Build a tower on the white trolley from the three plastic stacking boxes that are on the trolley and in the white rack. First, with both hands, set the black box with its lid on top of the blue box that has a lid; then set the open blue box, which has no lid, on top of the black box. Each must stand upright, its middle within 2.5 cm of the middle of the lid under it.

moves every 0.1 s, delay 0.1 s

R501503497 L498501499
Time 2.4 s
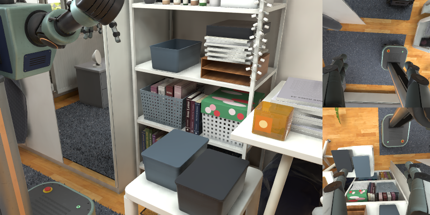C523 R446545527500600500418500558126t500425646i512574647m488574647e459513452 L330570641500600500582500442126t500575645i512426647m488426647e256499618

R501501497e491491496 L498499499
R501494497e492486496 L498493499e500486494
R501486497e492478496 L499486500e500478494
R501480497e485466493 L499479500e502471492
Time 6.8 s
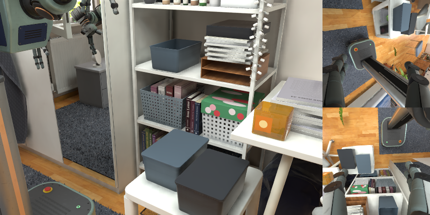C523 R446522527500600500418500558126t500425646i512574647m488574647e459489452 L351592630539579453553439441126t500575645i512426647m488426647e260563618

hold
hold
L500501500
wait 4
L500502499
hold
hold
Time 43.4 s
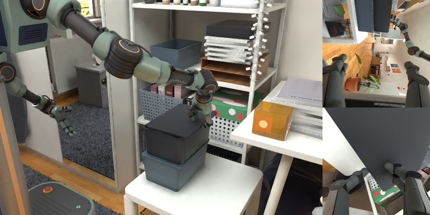C523 R538633527502588547440463571037t500473645i512527647m488526647e469555471 L389658586572506431502400494126t500575645i512426647m488426647e317596585

R492490500
R501481498
R505478497
R505481498
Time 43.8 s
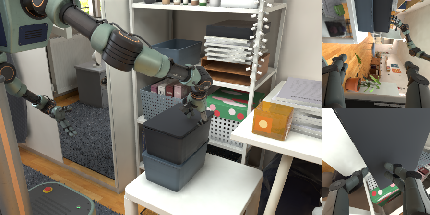C523 R535628527502588547440463571037t500473645i512527647m488526647e471543465 L389658586572506431502400494126t500575645i512426647m488426647e317596585

R503488499
hold
hold
hold
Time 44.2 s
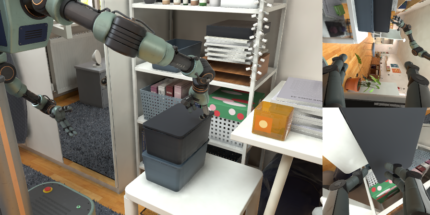C523 R535623527502588547440463571037t500473645i512527647m488526647e473538464 L389658586572506431502400494126t500575645i512426647m488426647e317596585

hold
hold
R502502501
hold
hold
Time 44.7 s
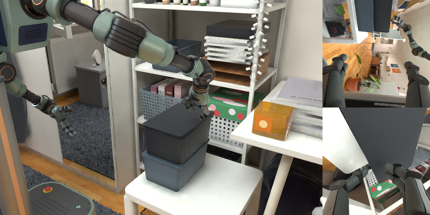C523 R536623527502588547440463571037t500473645i512527647m488526647e472539464 L389658586572506431502400494126t500575645i512426647m488426647e317596585

R501501501
hold
R501501503
R499502515499500500500
R496503529498499500500
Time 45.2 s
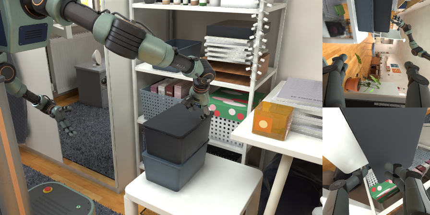C523 R536623527502588547440463571037t500473645i512527647m488526647e472540464 L389658586572506431502400494126t500575645i512426647m488426647e317596585

R494502540497499500500
R494502547496499500500
R493502550496499500500
R493502550496499499500
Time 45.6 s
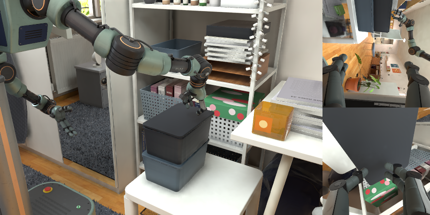C523 R534624545500590543439466572037t500473645i512527647m488526647e470560478 L389658586572506431502400494126t500575645i512426647m488426647e317596585

R492501550496499499500
R492501549497499499500
R492502550497499499500
R492502548496499500500
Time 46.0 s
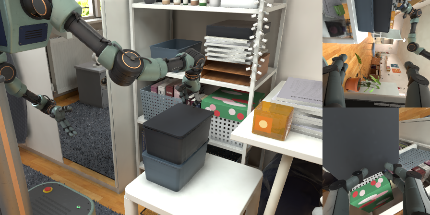C523 R531625567500593538438470573037t500473645i512527647m488526647e468571499 L389658586572506431502400494126t500575645i512426647m488426647e317596585

R492501549496499500500
R493503546497499499500
R494509536498499499500
R494516525498499499500
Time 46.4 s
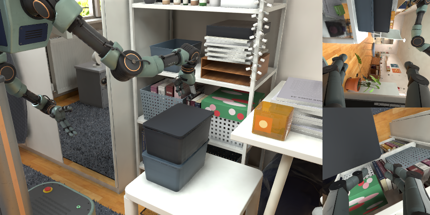C523 R529627588499594533437474573037t500473645i512527647m488526647e466573521 L389658586572506431502400494126t500575645i512426647m488426647e317596585

R496518509
R496517498
R494511492
R492504490
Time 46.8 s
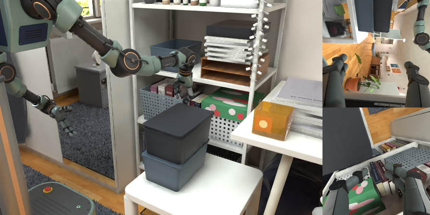C523 R527634591499595531436475573037t500473645i512527647m488526647e464574523 L389658586572506431502400494126t500575645i512426647m488426647e317596585

R492501489
R494499490
R497491495
R500481502
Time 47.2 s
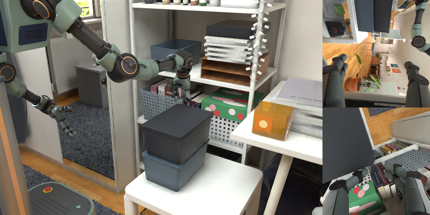C523 R524633587500595531436476573037t500473645i512527647m488526647e463576518 L389658586572506431502400494126t500575645i512426647m488426647e317596585

R502477505
R503479505
R502488502
R500496500
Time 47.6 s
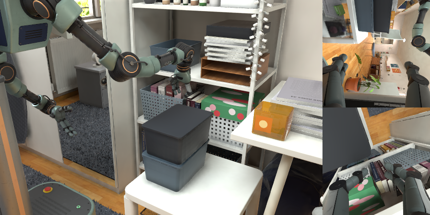C523 R525625588500595532436475573037t500473645i512527647m488526647e465574518 L389658586572506431502400494126t500575645i512426647m488426647e317596585

hold
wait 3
R498500500
hold
R498500500
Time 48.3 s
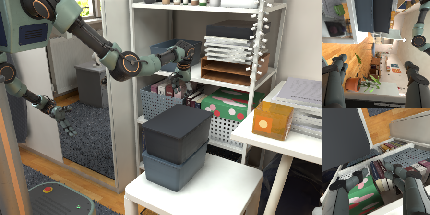C523 R525624588500595532436475573037t500473645i512527647m488526647e465574518 L389658586572506431502400494126t500575645i512426647m488426647e317596585

hold
hold
hold
R499499500 L499501501
R499495500e502492501 L499497501e495496492
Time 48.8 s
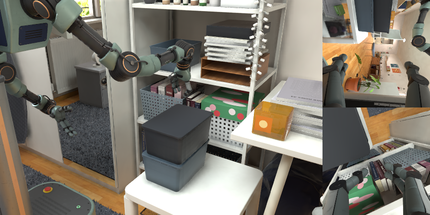C523 R525624589500595532436475573037t500473645i512527647m488526647e465574518 L389658586572506431502400494126t500575645i512426647m488426647e317596585

R500489499e502486501 L500492500e496489493
R500484499e502480501 L500487500e496483494
R499480500e502478501 L500482500e495481492
R499475500e503477500 L500477501e492481488
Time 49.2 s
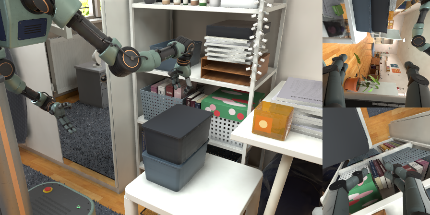C523 R525618588500595532436475573037t500473645i512527647m488526647e465570518 L389653586572506431502400494126t500575645i512426647m488426647e317592585

R499476500e503477500 L500479501500500500500e493481490
R499480500e502477501 L499482500e495480493
R499480500e502477501 L499481500e495479493
R499481500e502477501 L499483500e496480495
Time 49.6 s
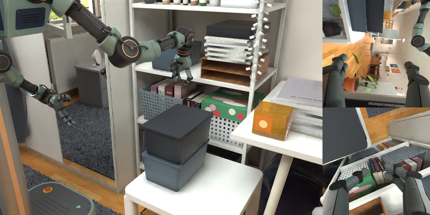C523 R525608588500595532436475573037t500473645i512527647m488526647e465561518 L389642586572506431503400494126t500575645i512426647m488426647e316583583

R499480500e502477501 L500483500e497479495
R499479500e502477501 L500482501e496480494
R499480500e502477501 L500482501e496480494
R499481499e502478501 L499483500e496480494
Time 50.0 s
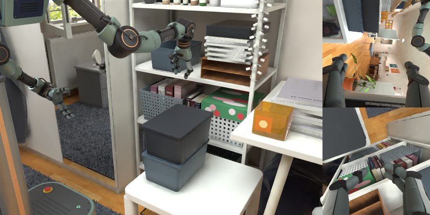C523 R525598589500595532436475573037t500473645i512527647m488526647e465550518 L389632586572506431503400494126t500575645i512426647m488426647e316572583

R499481499e502477501 L499482500e496480494
R499480500e502477501 L499482500e496480494
R499478500e503476501 L500481500e496480494
R499480500e502477501 L500483501e497480495
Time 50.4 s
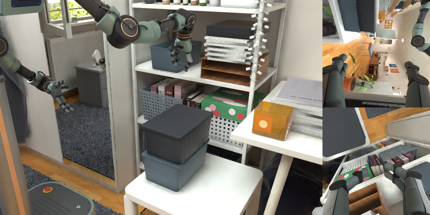C523 R525589589499595532436475573037t500473645i512527647m488526647e465541518 L389623586572506431503400494126t500575645i512426647m488426647e316563583

R500480500e502477501 L500482500e496480494
R499481500e502477501 L499482501e496480494
R499480500e502477501 L499483500e496480495
R499483499e502478501 L499486500e498480497
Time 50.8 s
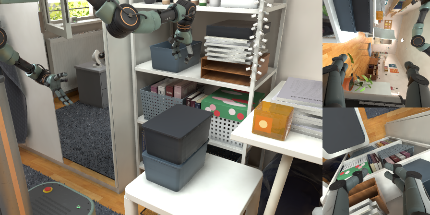C523 R525581589500595532436475573037t500473645i512527647m488526647e465534518 L389616586572506431503400494126t500575645i512426647m488426647e316556583

R499488500e501480502 L500490500e500481500
R499494500e501487502 L500495501e499488499
hold
hold
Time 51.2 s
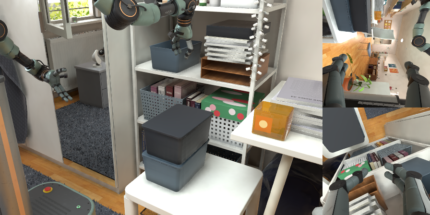C523 R525577589499595532436475573037t500473645i512527647m488526647e465527518 L389611586572506431502400494126t500575645i512426647m488426647e317549585

hold
hold
hold
R491504509500506500500
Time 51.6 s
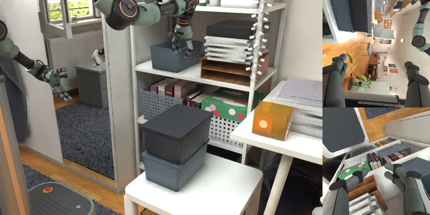C523 R525577588500595532436475573037t500473645i512527647m488526647e465527518 L389611586572506431503400494126t500575645i512426647m488426647e317549585

R482509519499512499500
R477510524499516498500
R476507527501518498500
R475505529503520498500
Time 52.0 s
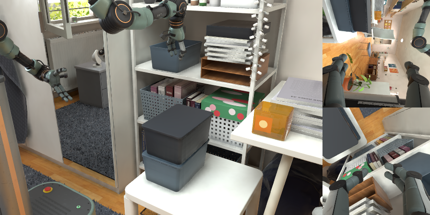C523 R518580597507595530451477584037t500473645i512527647m488526647e460531522 L389611586572506431503400494126t500575645i512426647m488426647e317549585

R474504529504522498500
R473500529505524498500
R473497530507525498500
R475493530509526498500
